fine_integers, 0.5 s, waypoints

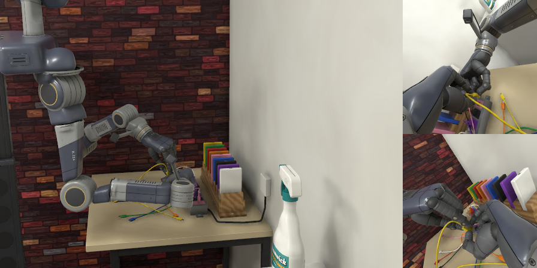R 413 -136 140, -33 90 -27, 92 38 14, 6, tips 17 33 106, 18 61 108, 6 45 62, -10 43 55, -22 42 51. L 410 -137 160, 31 -12 -94, -49 83 -26, 0, tips 15 -37 125, 16 -55 126, 7 -44 64, -9 -41 57, -21 -41 52. Base. Camera -71 -1752 739, 34 91 -26, 94 -35 -1
41263,-13626,13972,-9966,-16770,-9365,561,1676,3253,10611,1791,6092,10827,633,4535,6246,-1038,4327,5547,-2209,4189,5050,41015,-13747,16025,-7889,27454,-2929,0,1489,-3744,12499,1602,-5511,12606,662,-4421,6403,-948,-4140,5710,-2148,-4118,5170,0,0,0

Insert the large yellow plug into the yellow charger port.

42483,-16645,14372,-10169,-16949,-8421,3455,1414,1078,11595,1479,8571,11860,634,4368,7040,-1036,4101,6134,-2151,4014,5534,41108,-12928,17425,-8306,27855,-2653,37,1611,-5203,12022,1824,-4072,12055,660,-4514,6312,-1009,-4291,5571,-2123,-4134,5110,-48,-47,0
